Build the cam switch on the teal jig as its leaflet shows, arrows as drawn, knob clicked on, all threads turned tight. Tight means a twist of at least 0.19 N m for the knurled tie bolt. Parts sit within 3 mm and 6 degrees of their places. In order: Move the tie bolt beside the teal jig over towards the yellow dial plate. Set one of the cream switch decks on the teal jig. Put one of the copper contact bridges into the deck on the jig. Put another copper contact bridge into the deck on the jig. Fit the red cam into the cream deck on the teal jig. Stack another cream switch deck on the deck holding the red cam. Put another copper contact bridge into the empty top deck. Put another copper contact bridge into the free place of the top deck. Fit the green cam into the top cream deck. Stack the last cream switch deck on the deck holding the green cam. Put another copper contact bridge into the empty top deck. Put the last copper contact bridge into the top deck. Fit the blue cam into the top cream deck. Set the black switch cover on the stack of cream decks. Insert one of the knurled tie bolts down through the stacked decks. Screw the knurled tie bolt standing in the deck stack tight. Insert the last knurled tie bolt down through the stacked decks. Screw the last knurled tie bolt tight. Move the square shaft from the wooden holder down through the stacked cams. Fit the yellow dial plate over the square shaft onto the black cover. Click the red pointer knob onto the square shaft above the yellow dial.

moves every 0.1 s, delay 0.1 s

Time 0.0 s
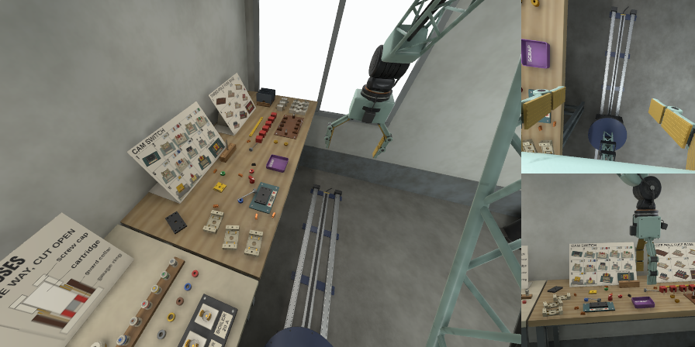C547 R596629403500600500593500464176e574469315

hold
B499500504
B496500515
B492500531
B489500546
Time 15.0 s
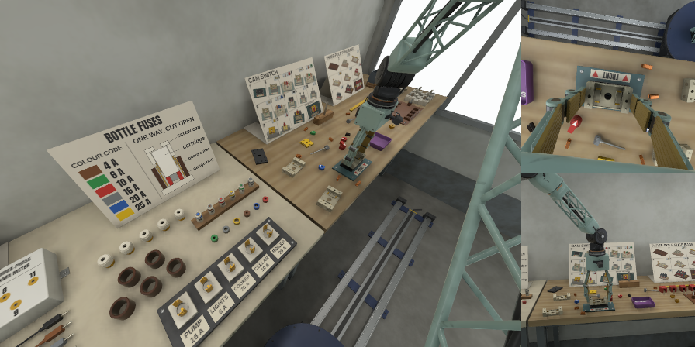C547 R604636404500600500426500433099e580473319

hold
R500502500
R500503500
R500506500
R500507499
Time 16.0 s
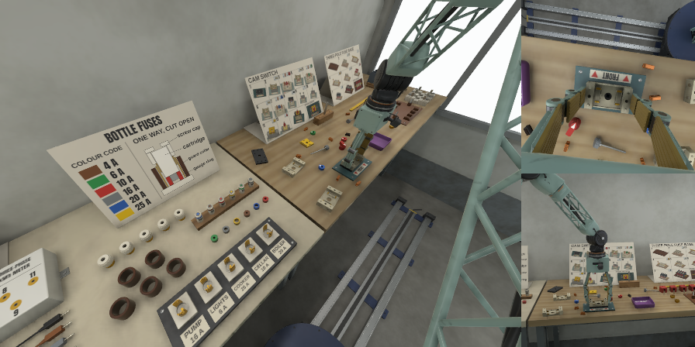C547 R604639404500600500426500433099e580475320

hold
hold
R500494500
R500484500
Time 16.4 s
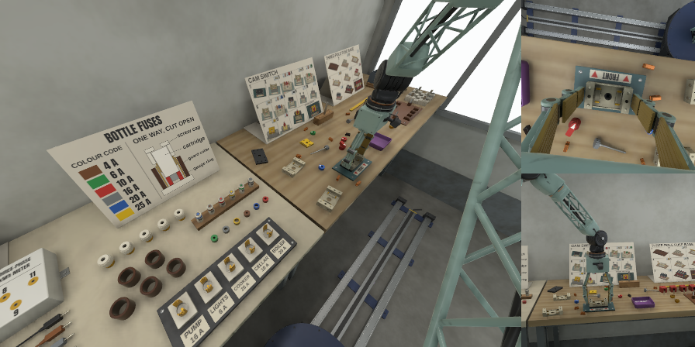C547 R604639404500600500426500433109e580475320

R500477497
R500480493
R500487482500502500460
R499495466500504500460
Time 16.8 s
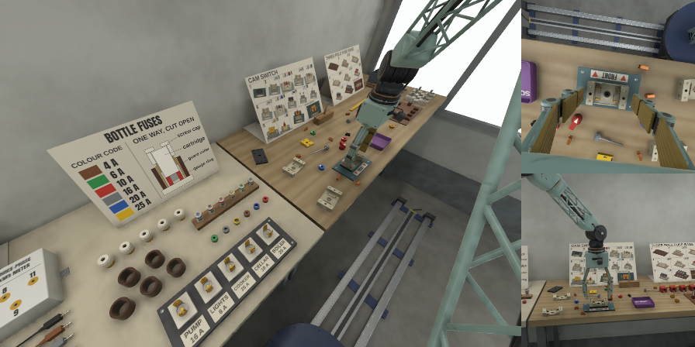C547 R604631403500600500426500433109e579471316

R499500455500505500460
R498504451499505500460
R499507455499504500462
R499509462498503500500
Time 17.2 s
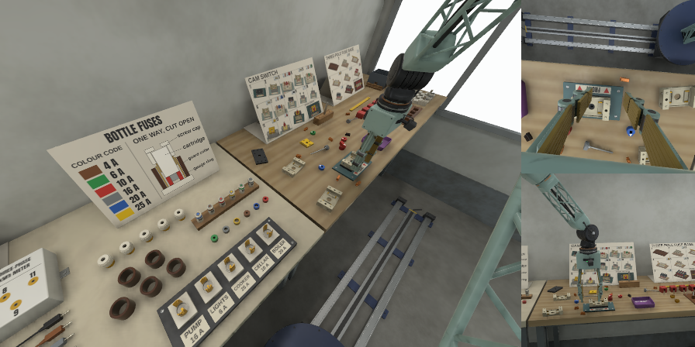C547 R603631386500600501421501438066e578463305

R499509473498502501500
R499508484498502501500
R500505492
hold
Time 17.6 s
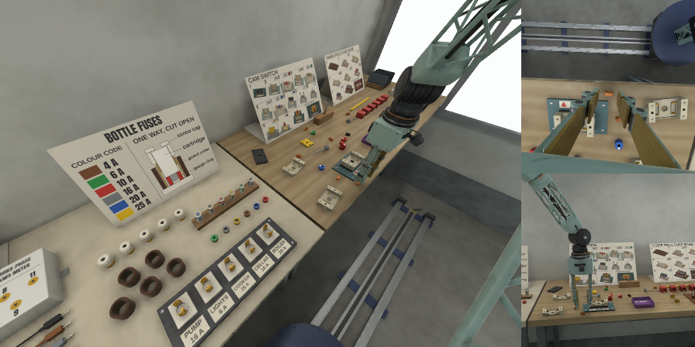C547 R603635374500600501419500441043e578461300

R501501500
hold
R500500500
R500504500
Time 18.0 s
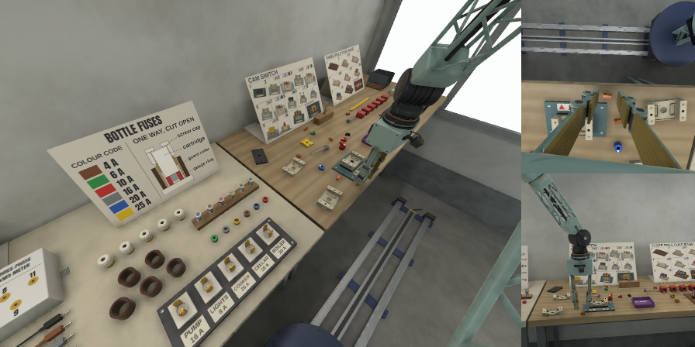C547 R603635373499600500419500441043e579461300

R500511500
R500516500
R500516500500499500500
R500512499
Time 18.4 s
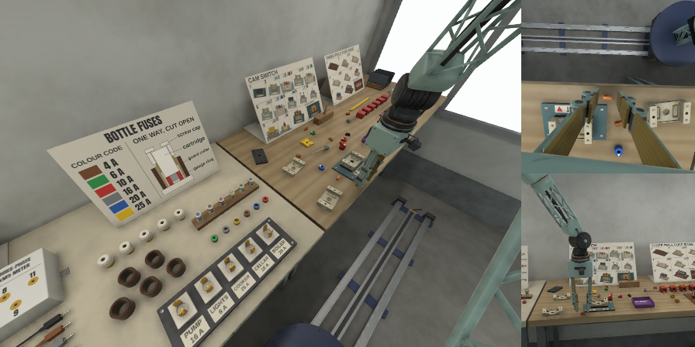C547 R603639373499600500419499441043e580463303

R500508500
R500505500500500499477
hold
hold
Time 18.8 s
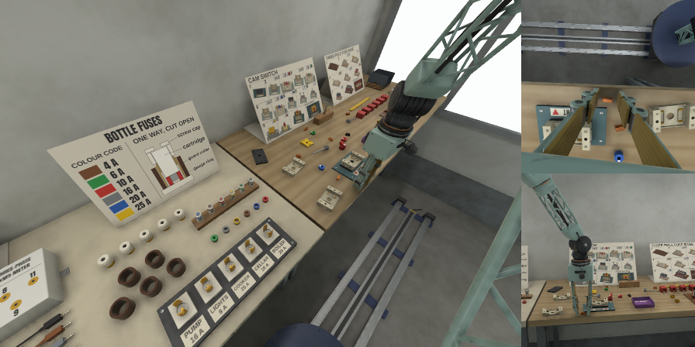C547 R603643373500600500419500441043e580465306

R500500499
hold
R500501500500500500495
hold
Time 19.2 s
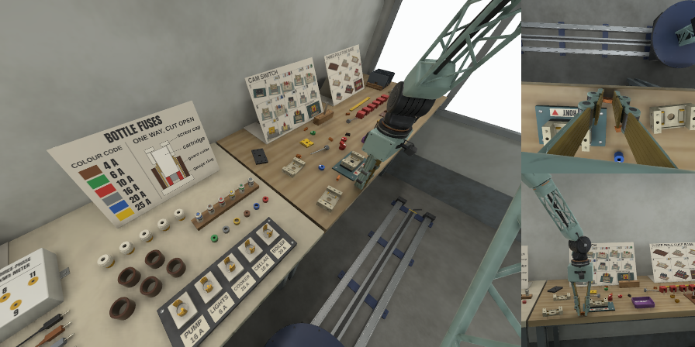C547 R603643373500600500419500441022e580465306

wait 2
R499489502500497500500
R499478505500492501500
R499472511500481501500
R499476519500470500500
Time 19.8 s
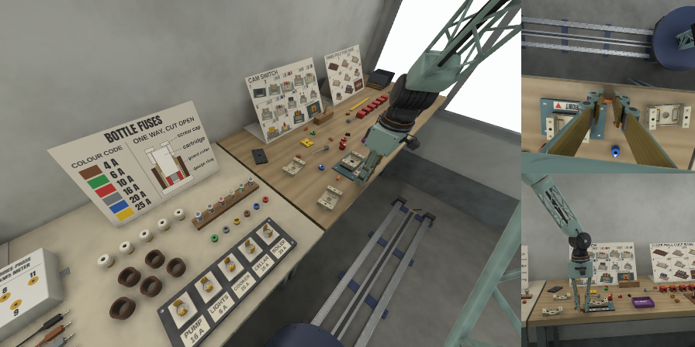C547 R603637374500600500425500434022e579463303

R498482522500464500500
R498487523500463500500
R499492523501463500500
R499494523501463500500
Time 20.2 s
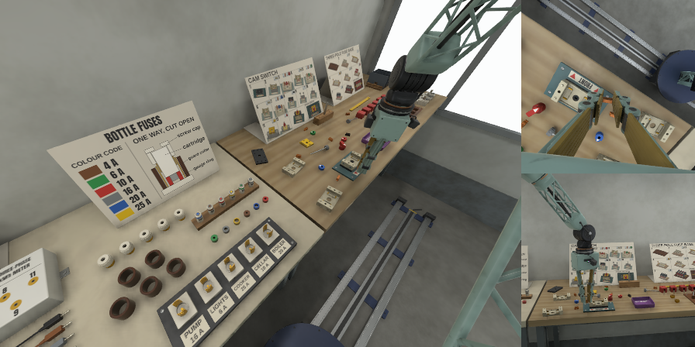C547 R602630383500600499468499405022e577462303

R499496523501463500500
R498497523500463500500
R498500522501464500500
R498501521501465500500
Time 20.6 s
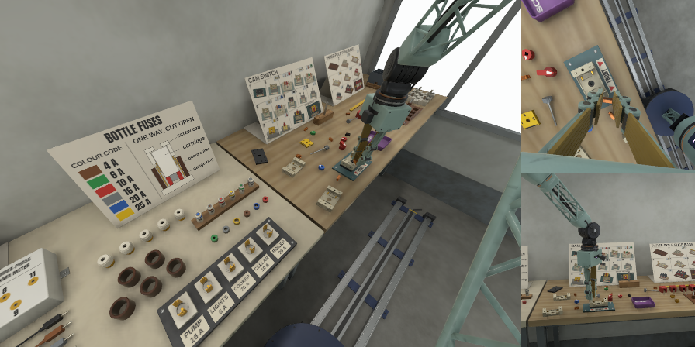C547 R602628393500600499522499402022e577465308

R499502519501468500500
R499504517501473500500
R500508511501481500500
R500511507501489500500
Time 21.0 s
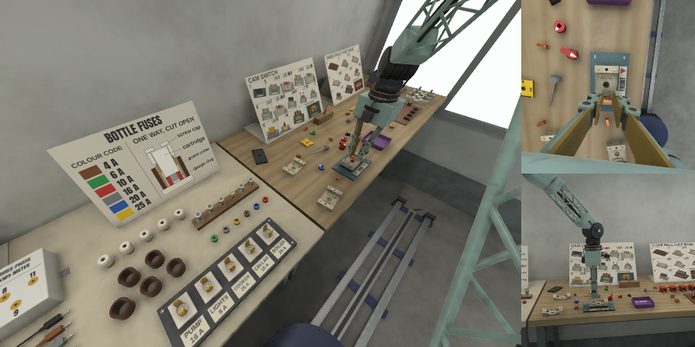C547 R601630401500600499562499421022e577469313

R500511502501495500500
R500510500
R500506500
hold
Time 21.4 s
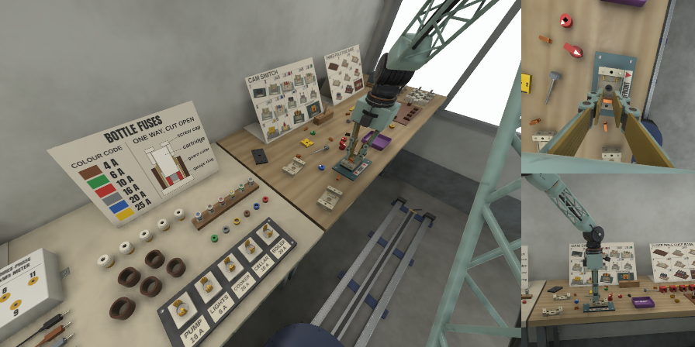C547 R601634402500600500567500426022e578471316

hold
hold
R500501500
R500503499
R500506500
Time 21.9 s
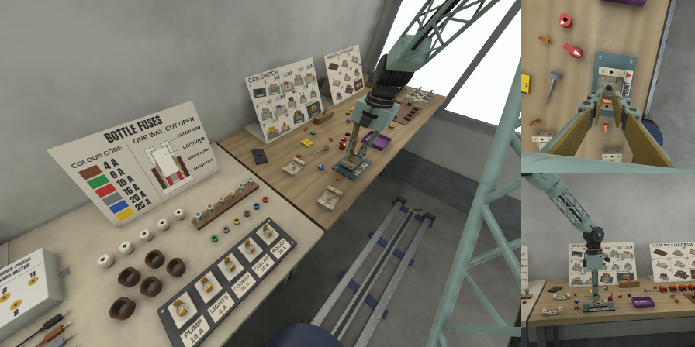C547 R601635402500600500567500426022e578471317

R500507500
R500506500
R500505500
hold
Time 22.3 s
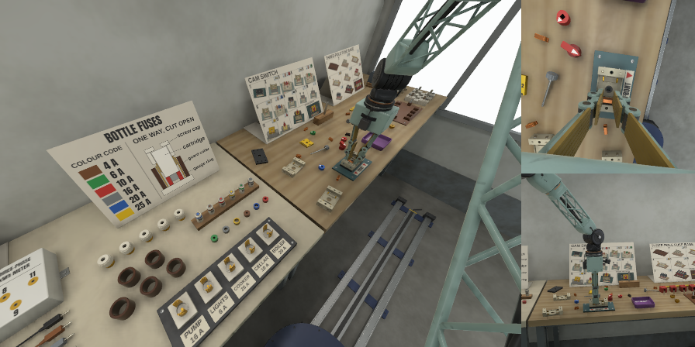C547 R601637401500600500567500426022e578472318

hold
hold
R500501500500500500510
R500501500500500500506
hold
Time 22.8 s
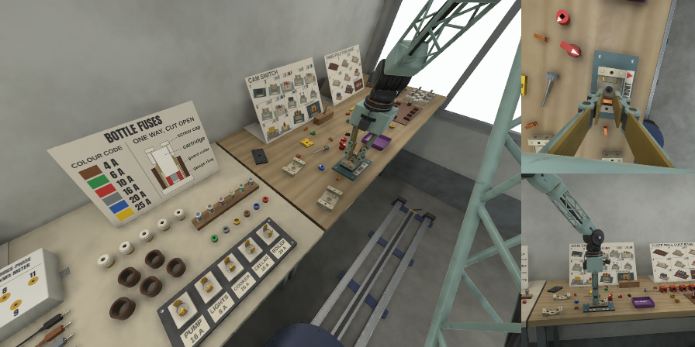C547 R601638402500600500567500426025e578473318

hold
R500494500
R500485500
R499480498500503500500
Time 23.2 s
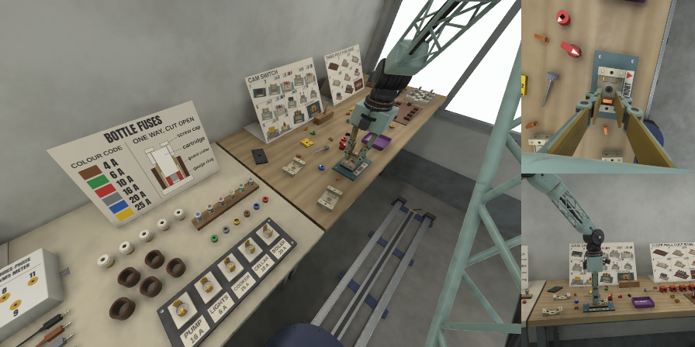C547 R601636401500600500567500426028e578472318

R496483496500508500500
R491490492500517500504
R485494487500528500500
R482497484499534500500
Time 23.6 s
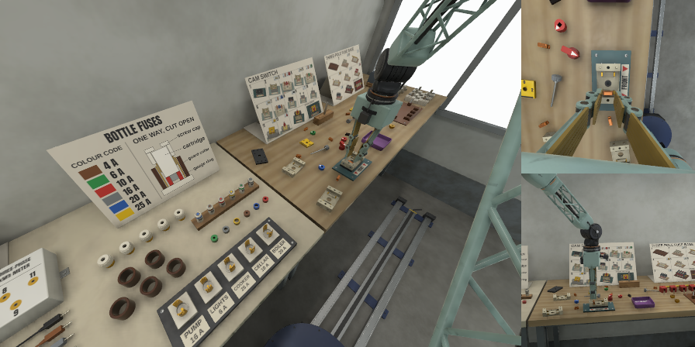C547 R599630399500600501552500415028e576469313

R481500483499536501500
R481502483500537501500
R481503483500537501500
R481504483499536501500
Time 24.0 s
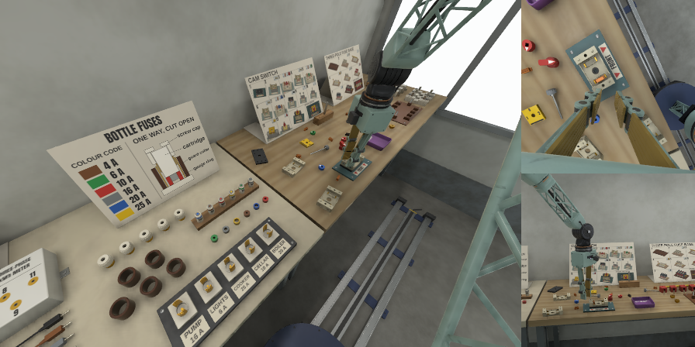C547 R590630392500600501501501400032e572465308

R482505484499534501500
R485506486499530500500
R488507489499524500500
R491508492499517501500
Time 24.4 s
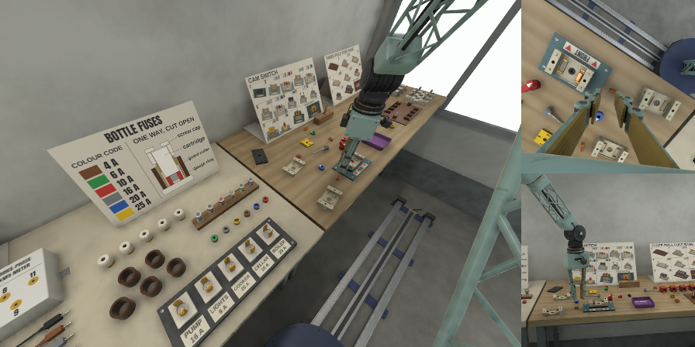C547 R583633386501600500455501411032e568462306

R494507495500510501500
R498506498500505501500
R499503499
hold
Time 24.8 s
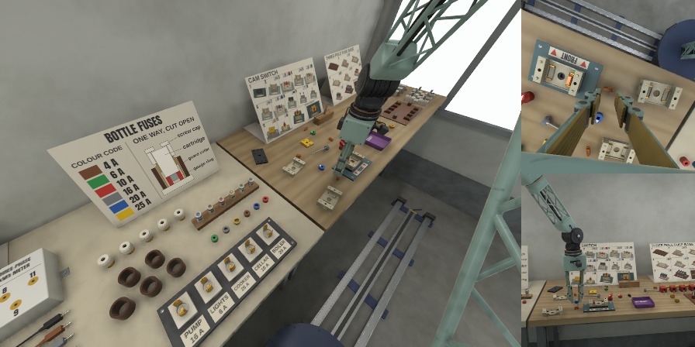C547 R581635384500600500443500418032e567463306

hold
hold
R500507500500499500500
R500515500500498500500
